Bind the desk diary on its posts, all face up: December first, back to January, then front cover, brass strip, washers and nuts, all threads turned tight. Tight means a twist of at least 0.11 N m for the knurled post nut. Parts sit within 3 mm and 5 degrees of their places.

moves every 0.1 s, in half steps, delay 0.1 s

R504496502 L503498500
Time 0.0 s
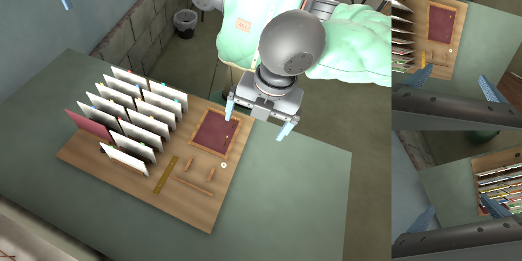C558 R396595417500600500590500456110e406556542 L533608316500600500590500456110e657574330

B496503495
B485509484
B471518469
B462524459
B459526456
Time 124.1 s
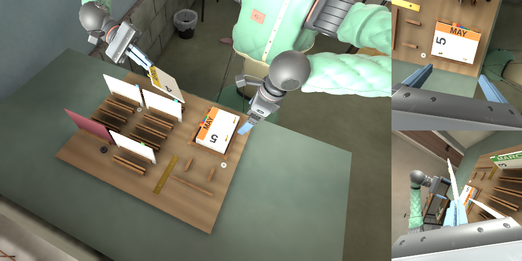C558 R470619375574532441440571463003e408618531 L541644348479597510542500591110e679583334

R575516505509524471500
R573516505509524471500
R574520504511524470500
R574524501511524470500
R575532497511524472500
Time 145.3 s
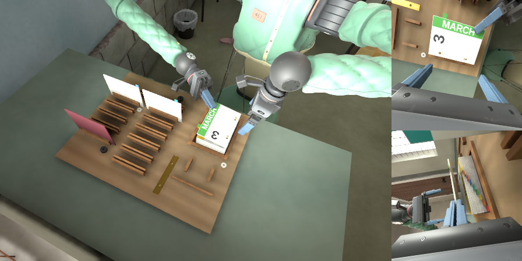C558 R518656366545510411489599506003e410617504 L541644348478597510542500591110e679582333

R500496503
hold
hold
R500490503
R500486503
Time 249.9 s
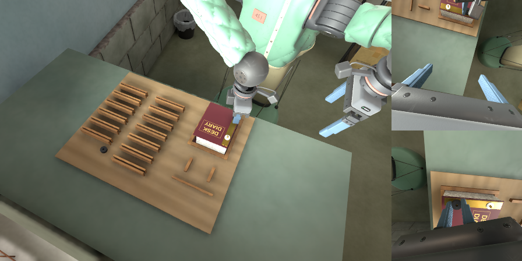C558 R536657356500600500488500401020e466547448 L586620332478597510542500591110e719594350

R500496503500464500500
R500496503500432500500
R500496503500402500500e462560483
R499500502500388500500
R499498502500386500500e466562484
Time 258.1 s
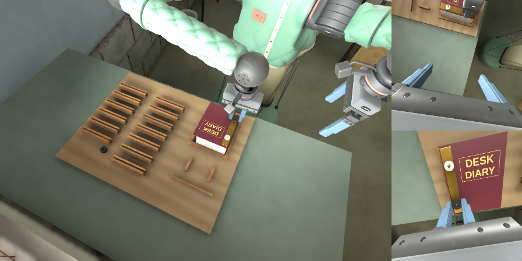C558 R536657356500600501412499547022e443594442 L586620332478597510542500591110e719594350

R500498503500610500500e511476496
R500498503500606500500
R500498503500606500500e511478496
R500498503500608500500
R500498503500604500500e511478496
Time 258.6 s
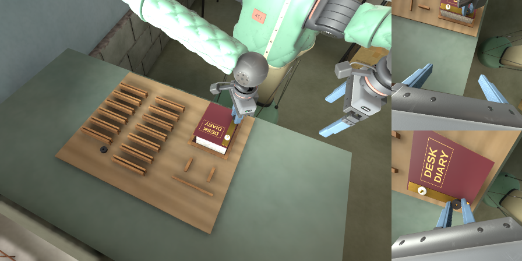C558 R536657356501600501502499600022e445585443 L586620332478597510542500591110e719594350

R500498503500606500500
R500496503500608500500e518470495
R500496503500610500500
R500496503502608501500e518472495
R500496503502606501500e521470494
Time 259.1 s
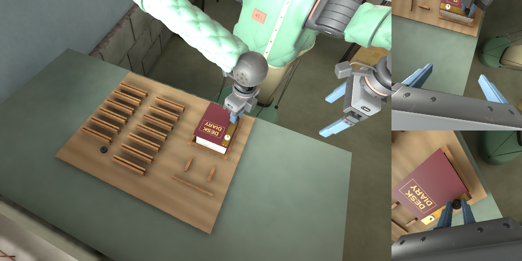C558 R536657356501600500584499554022e448576444 L586620332478597510542500591110e719594350

R500496503500606500500
R500496503500608500500e522468496
R500496503500608500500
R500496503500608500500e525462496
R500496503500606500500
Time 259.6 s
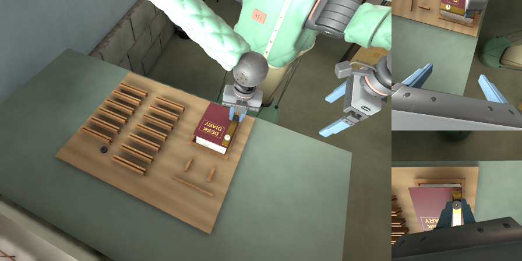C558 R536657356501600500595500468022e452568445 L586620332478597510542500591110e719594350

R500496503500606500500e531462495
R500496503500606500500
R500496503499608502500e539458495
R500496503499606502500e543456493
R500496503500600500500
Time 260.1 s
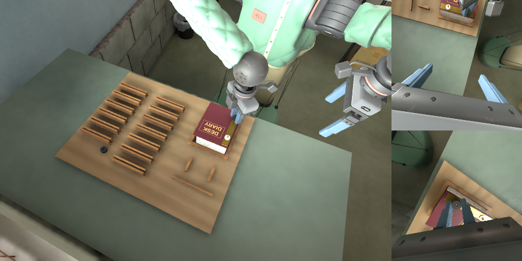C558 R536657356500600500527500404022e459555447 L586620332478597510542500591110e719594350

R500496503500564500500
R500496503500522500500
R500496503500504500500
hold
R500496503500496500510
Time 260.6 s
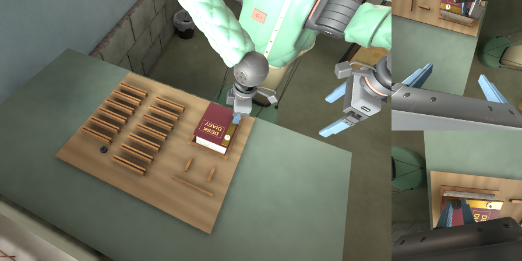C558 R536657356500600500488500401022e465549448 L586620332478597510542500591110e719594350

R500496503500484500509e499514489
R500496503500466500500
R500498503500432500500
R499498502500404500500e466558484
R496498502500390500500
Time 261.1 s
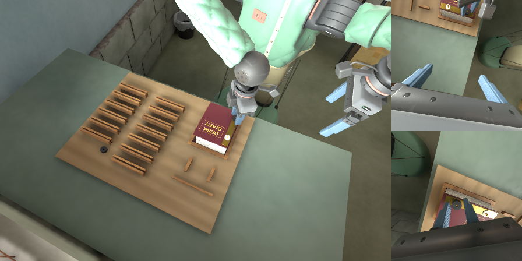C558 R536657356500600500526500403031e462553447 L586620332478597510542500591110e719594350

R500496503500388500500e469560484
R502498504500386500500
R500498503500388500500e476556485
R500498503500386500500
R500496503500386500500e482554484
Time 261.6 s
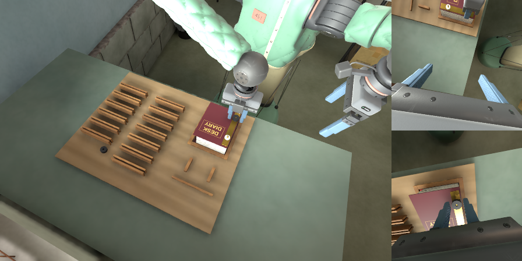C558 R536657356500600500596500473031e453566446 L586620332478597510542500591110e719594350

R500498503500388500500e486548485
R499498502500388500500
R500498503500386500500e486552485
R499498504500388500500e491544486
R500498503500388500500
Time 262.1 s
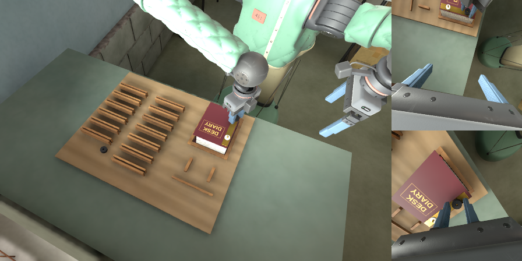C558 R536657356501600500565499576031e447580444 L586620332478597510542500591110e719594350

R500496503500386500500e493544486
R500498503500386500500
R500496503498388499500e496534489
R500500503500386500500
R499496502499388502500e498536487
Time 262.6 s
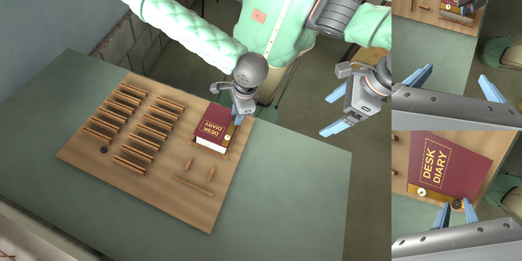C558 R536657356501600501477499597031e445587443 L586620332478597510542500591110e719594350

R500498503500388500500
R499496504498386499500e498534490
R499498504500384500500
R499496502500400500469e501526490
R500498503500476500500
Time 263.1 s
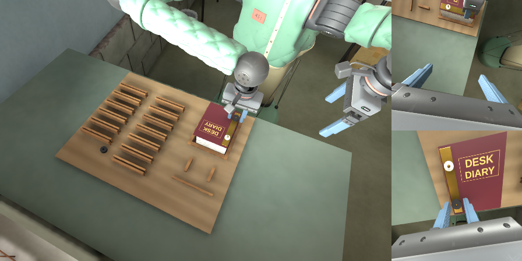C558 R536657356500600501403499522031e443596441 L586620332478597510542500591110e719594350

R500498503500558500500
R500498503500600500500e508482497
R500496503500606500500
R500496503499610502500e511476496
R500496503499608502500
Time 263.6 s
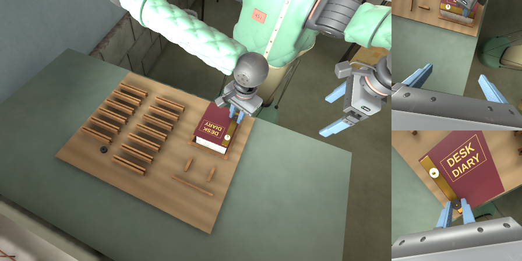C558 R536657356500600501437499578022e444592442 L586620332478597510542500591110e719594350

R500496503500608500500e511478496
R500496503500606500500
R500496503500610500500e511478496
R500496503500606500500e514474496
R500496503500606500500
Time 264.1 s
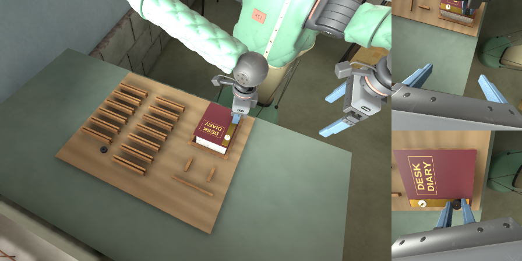C558 R536657356500600500531500595022e445584443 L586620332478597510542500591110e719594350

R502496501500608500500e517472496
R502496501500606500500
R502496501500602500500e518472495
R502496501500580500500
R499496502500552500500
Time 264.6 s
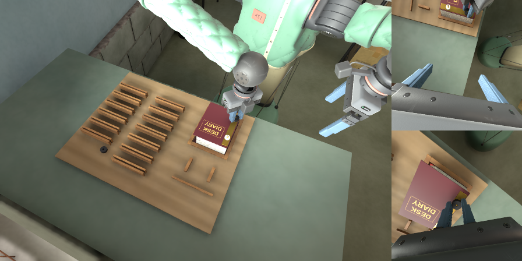C558 R536657357500600500597500526022e449574445 L586620332478597510542500591110e719594350

R499496502500538500500
R499496502498536499500e511492494
R500496500498536499500
R500496500499536502500
R499496502499536502500
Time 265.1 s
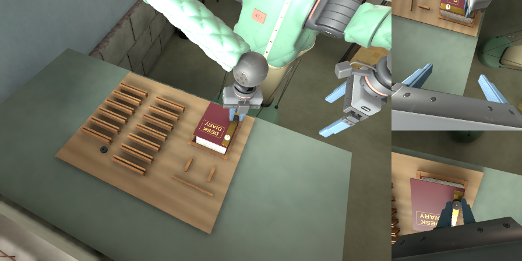C558 R536657356500600500600500495022e451571445 L586620332478597510542500591110e719594350

R499496502500536500500
R499496502498534499500
R499496502498536499500e511490494
R500498503500498500500
hold
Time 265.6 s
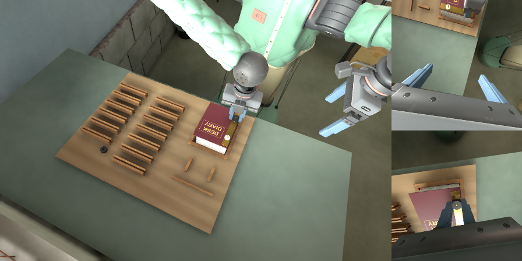C558 R536657356500600500594500465022e452567446 L586620332478597510542500591110e719594350

hold
hold
hold
R499496502500522500500
R499496502499546502500
R499496502499558502500
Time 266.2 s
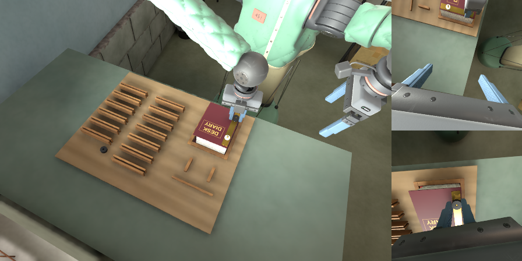C558 R536657356500600500595500468022e452567445 L586620332478597510542500591110e719594350

R499496502499556502500
R499496502500540500500e515490492
R499496502500522500500
R499496504500510500500
hold
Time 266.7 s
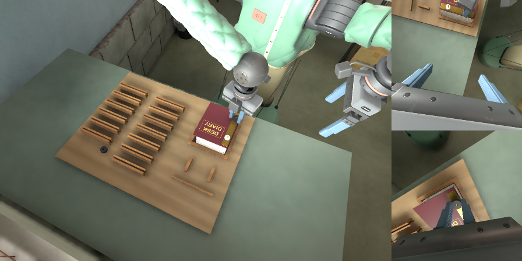C558 R536657356500600500575500433022e455563446 L586620332478597510542500591110e719594350

hold
R500496503500526500500
R500496503500550500500
R500496503500562500500e522480493
R500496503500560500500
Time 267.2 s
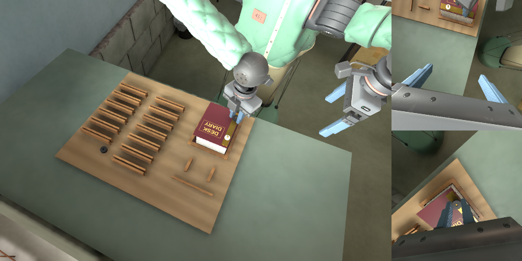C558 R536657356500600500560500420021e456561446 L586620332478597510542500591110e719594350

R500496503500544500500
R500496503500526500500
hold
hold
hold
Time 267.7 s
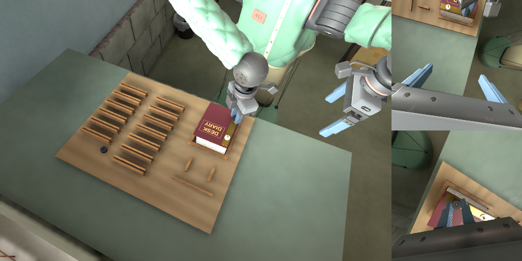C558 R536657356500600500531500405020e459557447 L586620332478597510542500591110e719594350

R500496503500502500513
hold
hold
hold
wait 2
R492492501499498502500
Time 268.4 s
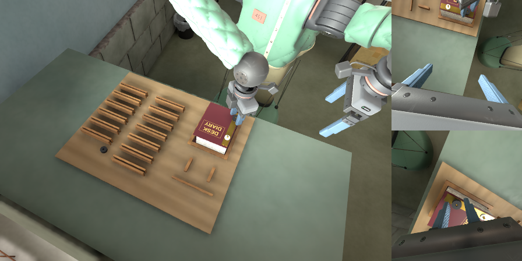C558 R536657356500600500530500405033e459557447 L586620332478597510542500591110e719594350

R482482500499496502500
R459476496500492500500
R431478490500488500500e470520516
R408484483500484500500e462526519
R401490482500484500500e462532519
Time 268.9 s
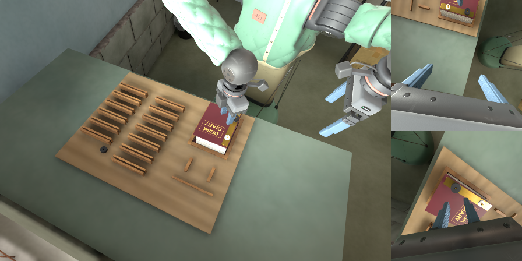C558 R525653354500600500537500407033e455557451 L586620332478597510542500591110e718594350

R398494482500484500500e461536517
R397498481500482500500e463540515
R397496481500482500500e468536512
R394498481499482502500e471538512
R394496481499484502503e474536509
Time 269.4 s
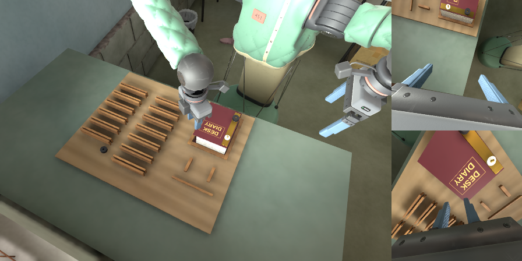C558 R494652348500600500553500415033e442566460 L586620332478597510542500591110e719594350

R398498482500484500500e476536506
R395496483500482500500e479536503
R397498481499482502500e483536498
R395498480499482502500e486536495
R395498483500484500500e488536492
